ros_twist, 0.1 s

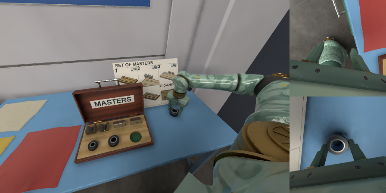R 402 -450 827, 0 0 -100, -99 -17 0, 56. L 405 290 909, 1 -1 -100, 51 -86 1, 70. Base. Head -38 38. Camera 190 -53 1261, 62 -48 -62, -62 -79 0

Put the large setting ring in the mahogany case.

right_twist: {linear: {x: -0.001, y: 0.002, z: 0.100}, angular: {x: 0.00, y: 0.00, z: 0.00}}
right_gripper: {position: 0.045}
left_twist: {linear: {x: 0.000, y: 0.000, z: 0.000}, angular: {x: 0.00, y: 0.00, z: 0.00}}
left_gripper: {position: 0.070}
cmd_vel: {linear: {x: 0.000, y: 0.000}, angular: {z: 0.00}}
head: {pan: 0.00, tilt: 0.00}
